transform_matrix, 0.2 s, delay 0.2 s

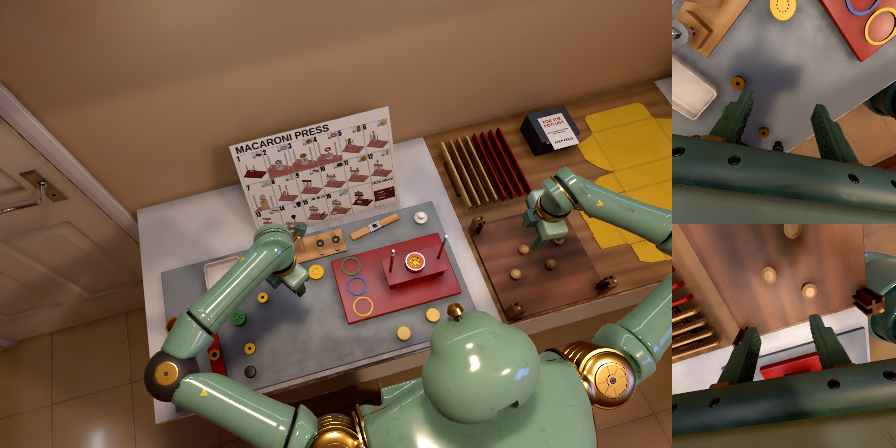R 425 -328 184, 0 0 -100, -99 11 0, 52. L 465 260 189, -1 -1 -100, -83 -55 1, 62. Base. Camera 75 193 1240, 43 -6 -90, -26 -96 -5
right matrix: -0.113 -0.994 -0.003 0.425 -0.994 0.113 0.002 -0.328 -0.001 0.003 -1.000 0.184; gripper: 0.052
left matrix: 0.553 -0.833 -0.005 0.465 -0.833 -0.553 -0.006 0.260 0.002 0.008 -1.000 0.189; gripper: 0.062
base: 0.000 0.000 0.000

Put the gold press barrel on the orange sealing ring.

right matrix: -0.113 -0.994 -0.003 0.425 -0.994 0.113 0.001 -0.328 0.000 0.003 -1.000 0.184
left matrix: 0.602 -0.798 -0.011 0.466 -0.798 -0.602 0.002 0.357 -0.008 0.007 -1.000 0.183
